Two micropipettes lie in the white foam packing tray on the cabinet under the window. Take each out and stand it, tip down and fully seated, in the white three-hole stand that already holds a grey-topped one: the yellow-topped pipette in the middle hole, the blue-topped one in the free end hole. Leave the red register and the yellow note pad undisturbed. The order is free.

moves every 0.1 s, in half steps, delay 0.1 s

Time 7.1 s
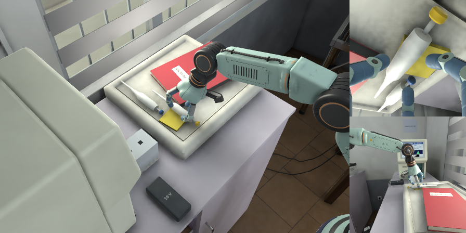C552 R503703421468594509432484428052t500466647i530517647m470517647e590629363

R500514500
R500506500
hold
Rt500507500i495497500m505497500
Rt500513500i490494500m510494500
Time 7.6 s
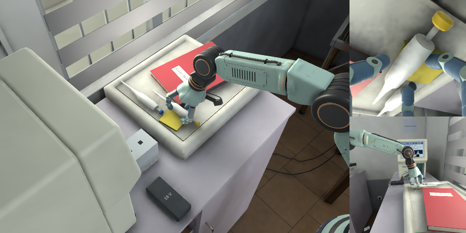C552 R502705421468594509432484428050t500467647i529517647m471517647e589629363

Rt500513500i490494500m510494500
Ri490494500m510494500
Rt500503498i496497498m503497498
Rt500508495i492494495m507494495
R500500500t500512494i489491493m510491493
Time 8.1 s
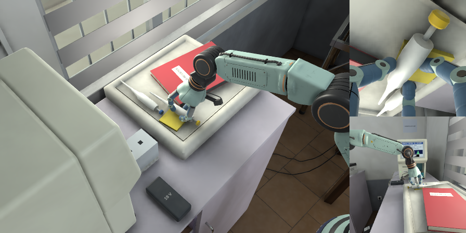C552 R502705421468594509432484428031t500475647i519513646m481513646e589629363

R500494500i490492494m510493494
R502484499t500514495i490492495m510492495
R503470498m507493497
R502460496498502501500t500513495i492491496m503495499
R498452491490508503500t500509497i493492496m503496499
